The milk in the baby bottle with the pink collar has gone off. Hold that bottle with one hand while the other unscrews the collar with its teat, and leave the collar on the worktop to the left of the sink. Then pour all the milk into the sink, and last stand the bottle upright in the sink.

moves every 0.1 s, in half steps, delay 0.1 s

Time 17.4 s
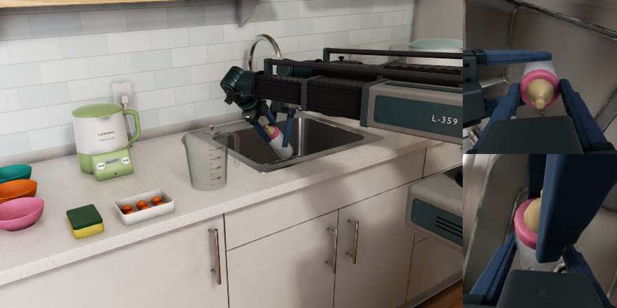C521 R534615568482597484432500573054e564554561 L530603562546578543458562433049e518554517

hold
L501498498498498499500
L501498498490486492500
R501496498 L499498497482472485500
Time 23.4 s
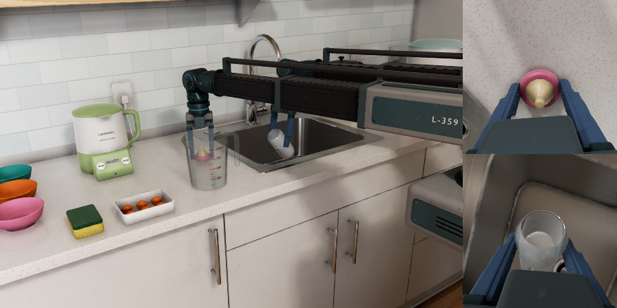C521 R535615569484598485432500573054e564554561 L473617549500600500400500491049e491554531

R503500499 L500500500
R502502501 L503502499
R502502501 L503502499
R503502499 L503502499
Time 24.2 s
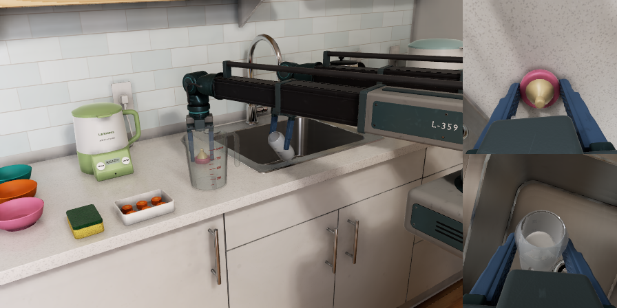C521 R536618568484598485432500573054e564557561 L473619549500600500400500491050e490557531

hold
hold
hold
hold
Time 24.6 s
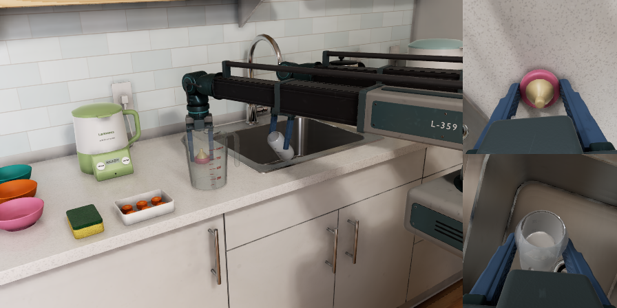C521 R535618569484598485432500573054e564556561 L473619549500600500400500491050e490556531

L503496499500500500525
hold
hold
hold
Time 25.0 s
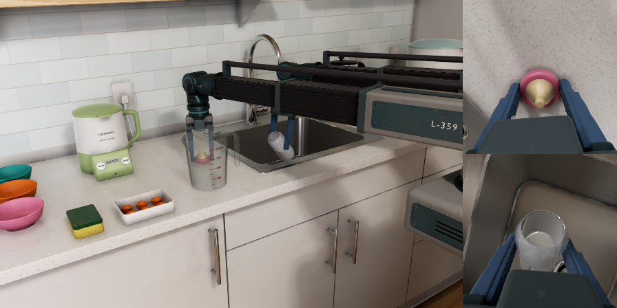C521 R535618569484598485432500573054e564556561 L473619549501600500400501491049e490556531

hold
hold
hold
hold
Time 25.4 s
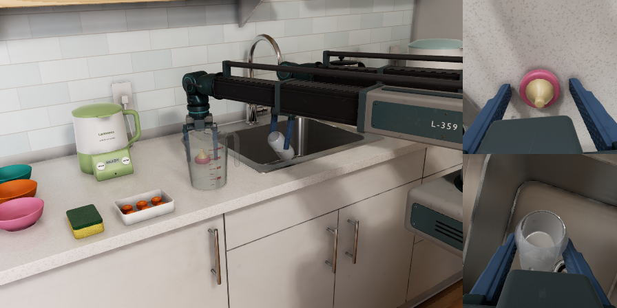C521 R535618569484598485432500573054e564556561 L473619549501600500400501491074e490556531

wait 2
R512498508503502497500 L501496490497500501500
R530500525506504494500 L502496475491502501500
R553502543511504487500 L508494458483504501500
R573502559515506482500 L512490445476506502500
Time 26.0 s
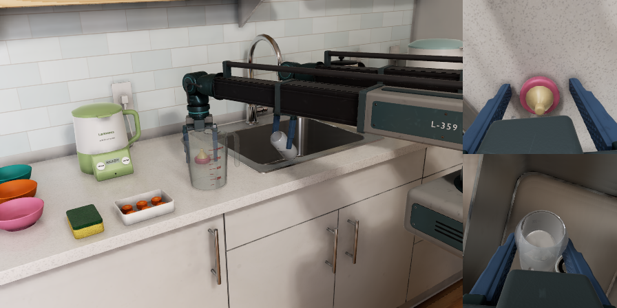C521 R541618574489599490433500575054e567556563 L473619544500600493400500492074e491556530

R583500568518508479500 L531484439468514500500
R584498571518510479500 L561478438461528497500
R581496567517510480500 L591474450460542493500
R574492561517508482500 L610474468468550487500
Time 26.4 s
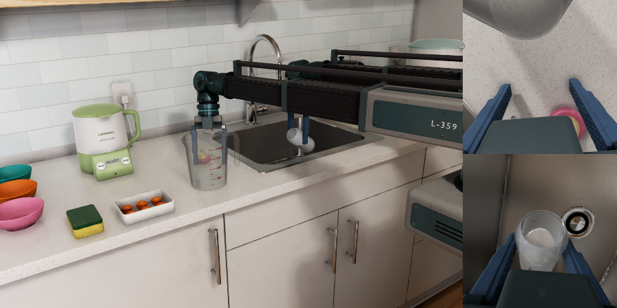C521 R558619589504600502439501579054e574556569 L485616532498595468401502512074e503556533

R557488545517504480500 L617478472478558484500
R528484522518502477500 L613484466486562485500
R511482506519500475500 L601490452490562486500
R506478502519500475500 L585492436491564489500
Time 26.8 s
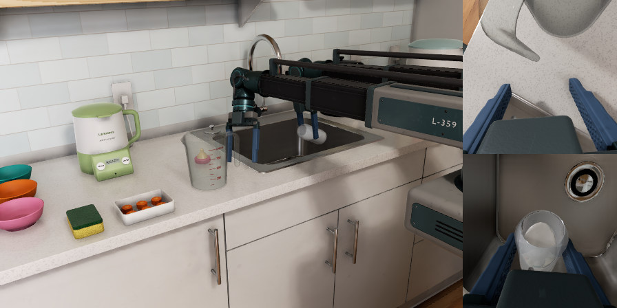C521 R566617595518597514441500580054e574556569 L507613526492591459414514549074e523556532

R506474502519500475500 L566492419493564489500
R504472501517500476500 L547492406492562491500
R504470501516500478500 L526492397492562493500
R504468499516500478500 L507492391491564495500
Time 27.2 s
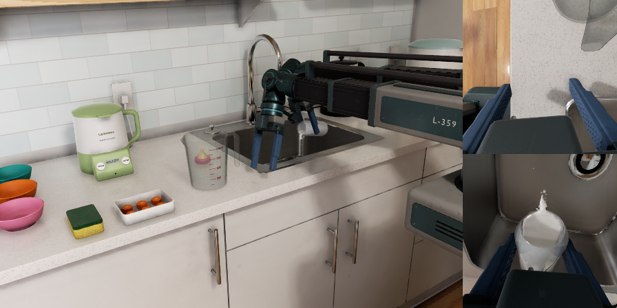C521 R567613596535590526441500580054e565556563 L519612508479590461447523582074e545556514

R504466499518500479500 L489492389491564495500
R502462501516500478500 L476494390489566494500
R502460501516500478500 L466494395489568494500
R504458501516500478500 L457496401490568492500
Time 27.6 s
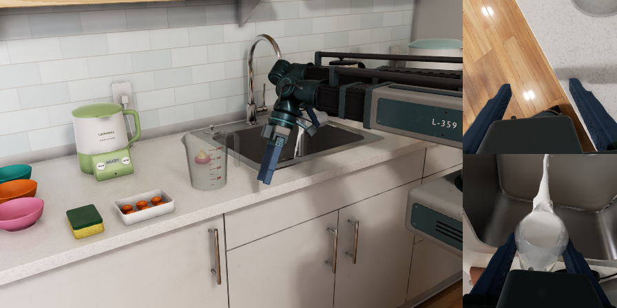C521 R567606597549579536440500580054e557556558 L516612484465588469493530595074e554556487

R503454499518500477500 L461498411490564492500
R503450499518500477500 L470498426490554492500
R503446499519500475500 L483498446491538495500
R501442498517500474500 L492496461494524498500
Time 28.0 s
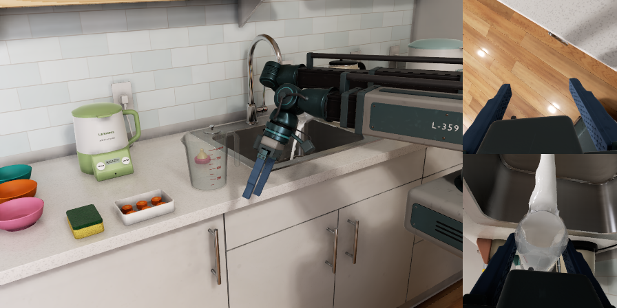C521 R568596596562564546440500580054e550556553 L508612466459589480535536586074e553556464

R501440498517500474500 L498496476496514499500
R501440498518500477500
R501446498517500480500
R501454498513500481500
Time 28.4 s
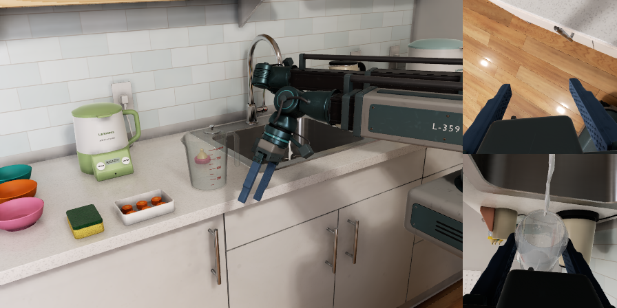C521 R567583596572543554440500580053e543556548 L507612462458589482543537582074e553556458

R501460498510500484500 L503496499
R501470498508500490500
R503480499506500494500
hold
